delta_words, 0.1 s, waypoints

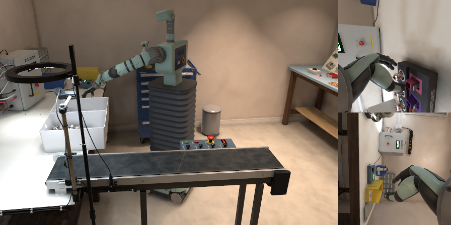R -341 608 2643, -64 61 47, -75 -35 -57, 19, tips 13 17 105, 13 61 105, 5 37 62. L -659 806 2141, -14 78 -61, 96 -5 -28, 54, tips 12 -7 104, 20 -75 105, 5 -72 106. Base. Camera 1754, 0 39 92, 100 -1 0

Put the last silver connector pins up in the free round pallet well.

R right 0 tipaway 0 close 1t500500500i500500500m500500500 L right 0 tipaway 0 open 2t501502500i500503500m500500500 B500500499
